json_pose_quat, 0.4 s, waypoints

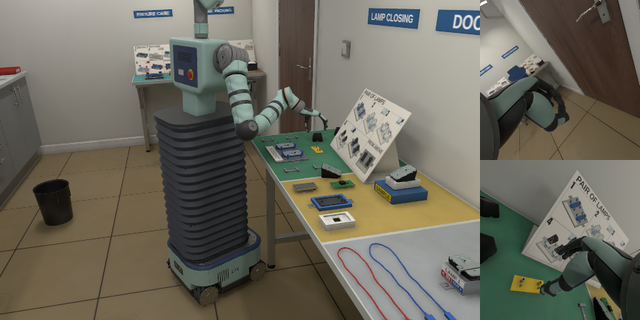R 341 -411 105, 21 -12 -97, 62 -75 23, 64, tips 13 1 105, 18 78 105, 3 78 105. L 516 323 117, 33 5 -94, -64 -72 -27, 0, tips 14 -33 90, 17 -42 91, 6 -37 57. Base. Camera -873 -1585 652, 52 77 -38, 82 -57 -4
{"right": {"position": [0.341, -0.411, 0.105], "rotation": [0.096, 0.932, 0.342, 0.078], "gripper": 0.064, "thumb": [0.013, 0.001, 0.105], "index": [0.018, 0.078, 0.105], "middle": [0.003, 0.078, 0.105]}, "left": {"position": [0.516, 0.323, 0.117], "rotation": [0.086, -0.915, 0.365, -0.148], "gripper": 0.000, "thumb": [0.014, -0.033, 0.090], "index": [0.017, -0.042, 0.091], "middle": [0.006, -0.037, 0.057]}, "base": [0.000, 0.000, 0.000]}

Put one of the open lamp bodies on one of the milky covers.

{"right": {"position": [0.340, -0.413, 0.104], "rotation": [0.094, 0.932, 0.342, 0.079]}, "left": {"position": [0.515, 0.321, 0.118], "rotation": [0.088, -0.915, 0.365, -0.147], "thumb": [0.015, -0.034, 0.090], "index": [0.016, -0.040, 0.090], "middle": [0.006, -0.037, 0.056]}, "base": [0.003, 0.008, 0.000]}
